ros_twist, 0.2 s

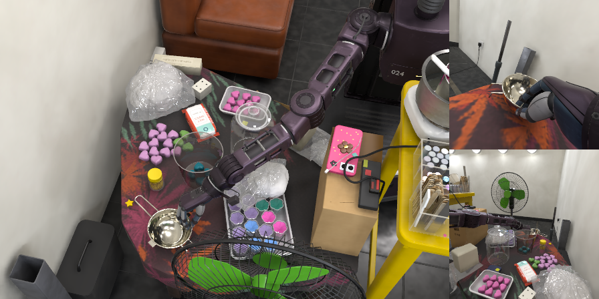R 667 -536 425, 43 -7 -90, 37 -90 25, 0, tips 12 32 105, 20 44 105, 5 45 106, -8 35 48, -18 34 44. Camera 1277 -303 1719, -56 -12 -82, -22 98 0

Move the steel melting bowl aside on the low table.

twist: {linear: {x: -0.024, y: -0.012, z: 0.000}, angular: {x: -0.38, y: 0.47, z: 0.37}}
gripper: {position: 0.000}
thumb: {thumb_x: 0.000, thumb_y: 0.000, thumb_z: 0.000}
index: {index_x: 0.000, index_y: 0.000, index_z: 0.000}
middle: {middle_x: 0.002, middle_y: -0.005, middle_z: -0.003}
ring: {ring_x: -0.005, ring_y: 0.006, ring_z: 0.000}
little: {little_x: 0.000, little_y: 0.000, little_z: 0.000}
